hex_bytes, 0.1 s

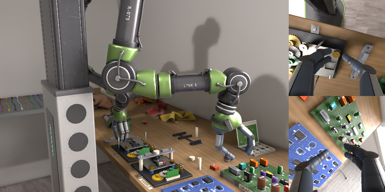R 295 382 844, 41 91 -1, 91 -41 -8, 37, tips 0 -28 145, 12 27 146, -12 26 146. L -124 482 1255, 0 100 0, -58 0 81, 26, tips 0 22 145, 12 -21 147, -12 -21 147. Base. Camera 1330, 0 22 98, 100 2 0

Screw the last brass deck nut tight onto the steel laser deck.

800800800800800800B5480080080080080080080080080075477F745829808881C81800800800800800800800800800800800800
